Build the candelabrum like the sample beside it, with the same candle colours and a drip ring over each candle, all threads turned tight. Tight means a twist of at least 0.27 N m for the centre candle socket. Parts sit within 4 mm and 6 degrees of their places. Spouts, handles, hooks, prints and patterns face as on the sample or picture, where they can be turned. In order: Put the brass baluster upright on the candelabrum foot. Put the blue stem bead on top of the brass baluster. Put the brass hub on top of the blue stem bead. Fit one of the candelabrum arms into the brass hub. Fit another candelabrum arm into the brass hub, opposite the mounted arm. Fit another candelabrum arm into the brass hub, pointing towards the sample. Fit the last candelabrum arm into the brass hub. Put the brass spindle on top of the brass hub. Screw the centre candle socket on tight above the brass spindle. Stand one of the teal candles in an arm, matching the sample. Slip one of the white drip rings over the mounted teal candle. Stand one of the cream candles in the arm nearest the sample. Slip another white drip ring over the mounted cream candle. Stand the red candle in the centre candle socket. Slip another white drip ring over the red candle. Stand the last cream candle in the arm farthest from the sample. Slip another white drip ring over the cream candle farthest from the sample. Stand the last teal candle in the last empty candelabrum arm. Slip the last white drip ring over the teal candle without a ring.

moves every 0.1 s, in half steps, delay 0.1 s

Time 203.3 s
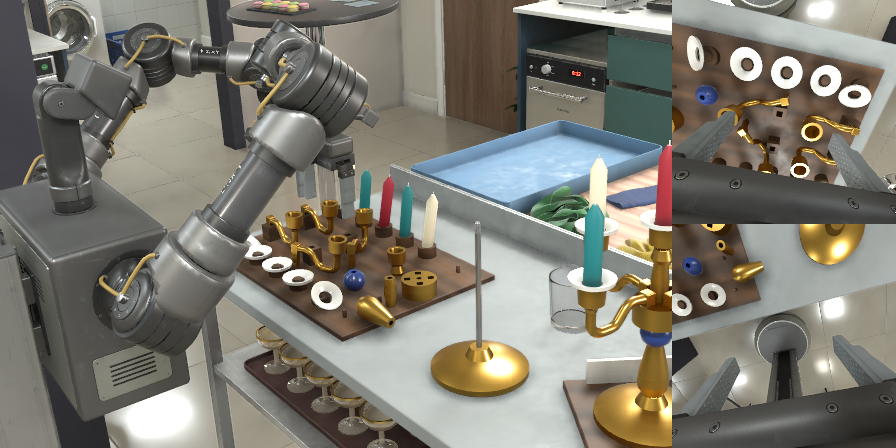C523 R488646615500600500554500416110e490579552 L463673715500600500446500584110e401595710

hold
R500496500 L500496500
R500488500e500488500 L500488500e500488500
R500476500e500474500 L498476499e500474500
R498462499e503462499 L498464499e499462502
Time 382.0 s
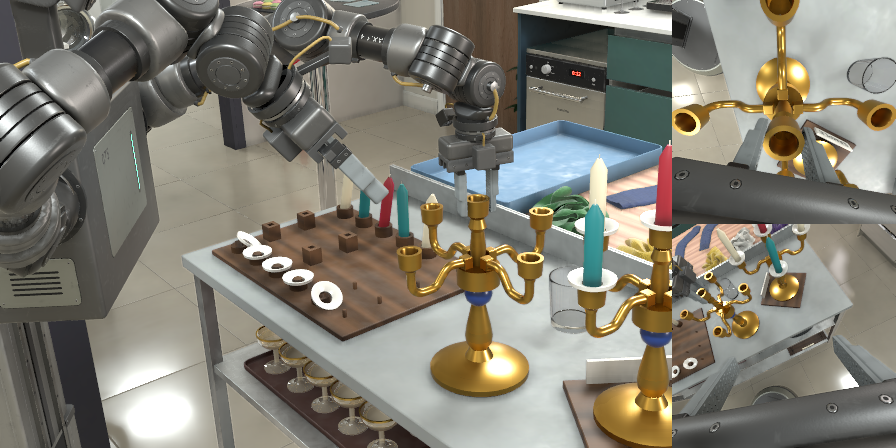C523 R502594507556578528535508407110e427556440 L549647603501600500597499524039e486572624

L501500498500506500515
hold
hold
L499500502
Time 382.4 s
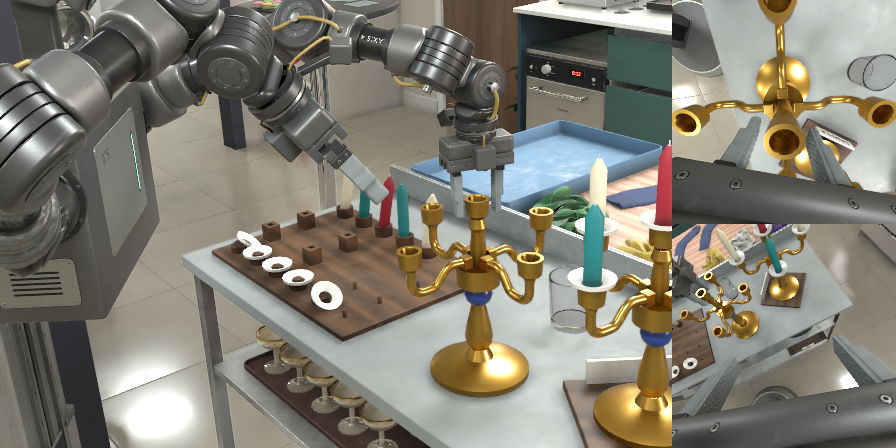C523 R502594507556578528535508407110e427556440 L549648602501600500597499522054e486572624

hold
hold
hold
hold
L500474500
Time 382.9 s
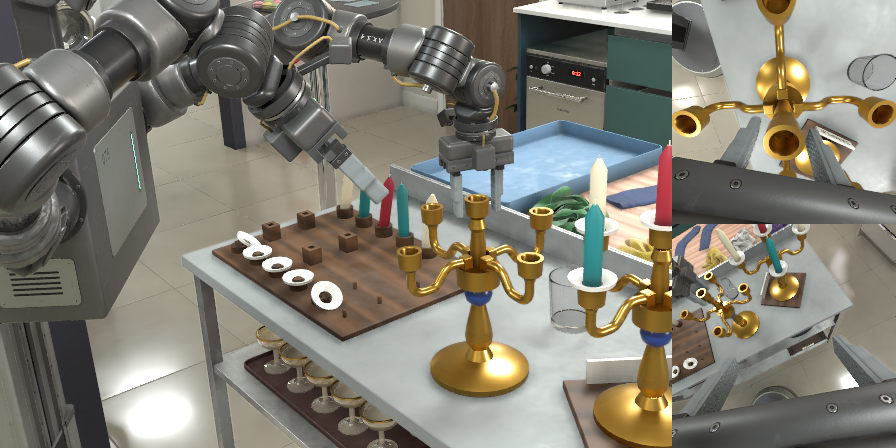C523 R502594507556578528535508407110e427556440 L549648603501600500598499522054e486572624

L499446502501504498500
L497428516502514494500
L491430535505522491500
L486452571505528489500e487444582
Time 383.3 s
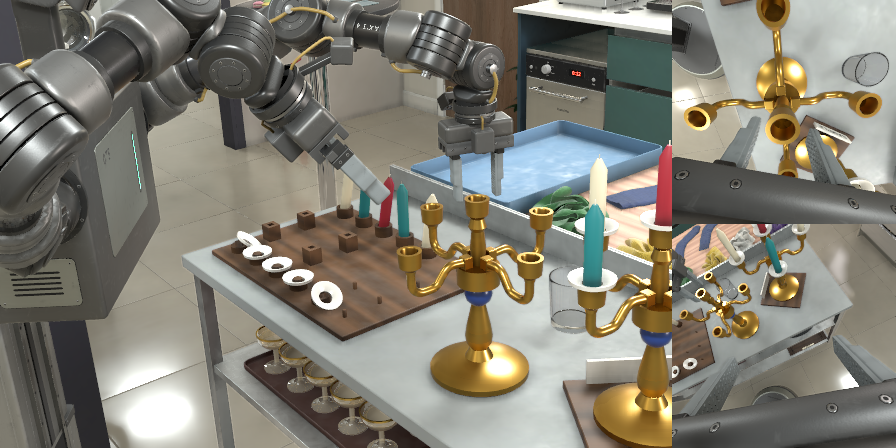C523 R502594507556578528535508407110e427556440 L549639603502600501598497518054e483566624

L480482598505530489484e491456623
L478498617505530489500
L476500616507530490500
L475500614508530488500e473482626
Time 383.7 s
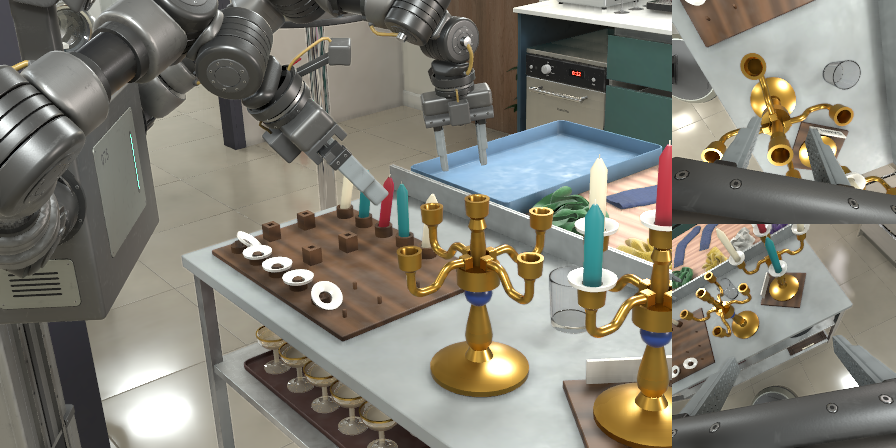C523 R502594506556578528535508407110e427556440 L545633621511599504599489497047e480556647

L475498607510530488500e469492618
L475498607510530488500e466502615
L475498607511530491500e460502607
L475502614511530491500e454502601
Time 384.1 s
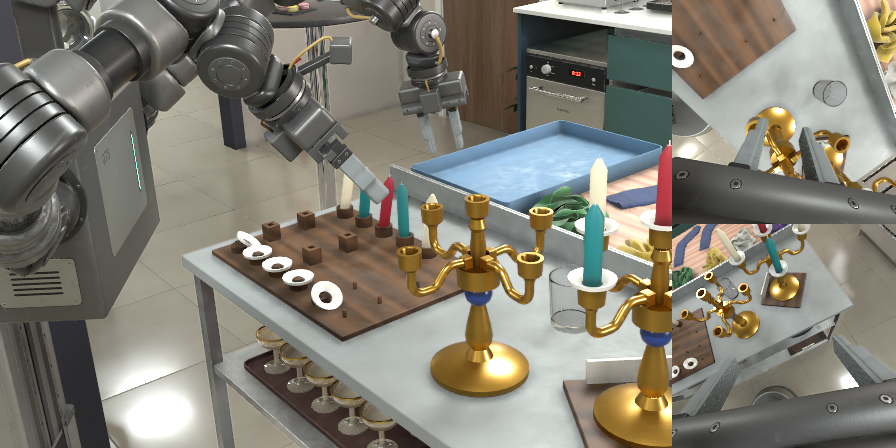C523 R502594507556578528535508407110e427556440 L540632644521598507595481474038e473553672

L477506612512530489500e453510596
L477514612514530490500e453526598
L476518610516530490500e452532594
L477526606516530490500e450546593
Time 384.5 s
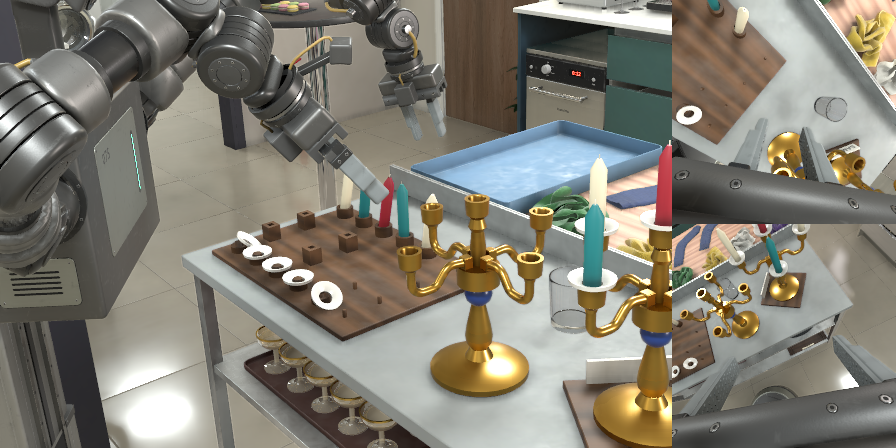C523 R502594507556578528535508407110e427556440 L535634668530595509585478452038e464556694

L478532604516530490500
L479542602516528490500e447560584
L479548600518528491500e446570579
L480556597518528491500e445582575
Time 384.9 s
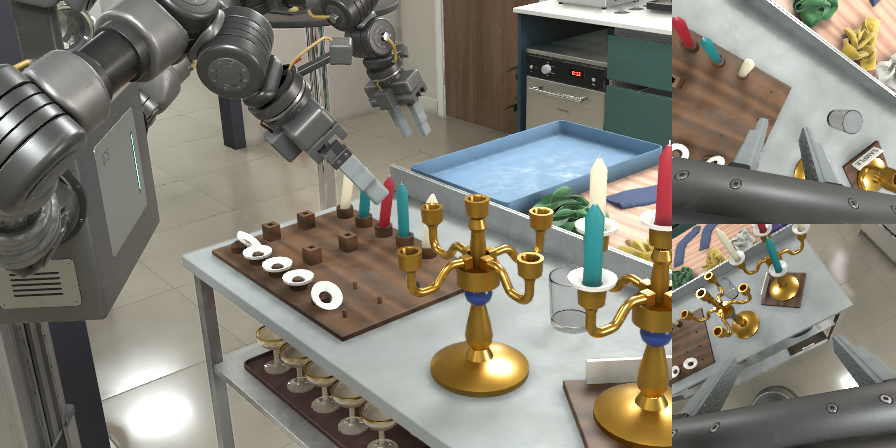C523 R502594507556578528535508407110e427556440 L531640690539591512571479433038e452566712

L482558593518528491500e443586568
L480562590519526491500e439584561
L481564588519526491500e436580551
L481564588519526491500e432574544
